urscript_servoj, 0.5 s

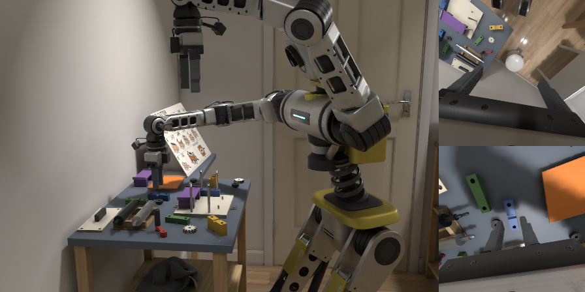R joints 69 60 -72 87 -100 90 54, 474 -368 62, 0 -1 -100, -48 -88 1, 32. L joints 148 9 -128 63 -31 100 -140, 439 80 433, 0 0 -100, 0 100 0, 110. Torso joints 373. Base. Camera 653 1114 511, -26 -94 -21, -96 27 -2
servoj([1.2099, 1.0535, -1.2484, 1.5216, -1.7500, 1.5734, 0.9353]) # right
rq_move(180) # right
servoj([2.5833, 0.1526, -2.2261, 1.1008, -0.5328, 1.7540, -2.4466]) # left
rq_move(0) # left
set_torso([0.373])
set_base([0.000, 0.000, 0.0000])

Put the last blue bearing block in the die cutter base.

servoj([1.1696, 1.0450, -1.2597, 1.5062, -1.7718, 1.5212, 0.9400]) # right
set_base([0.000, 0.000, -0.0001])
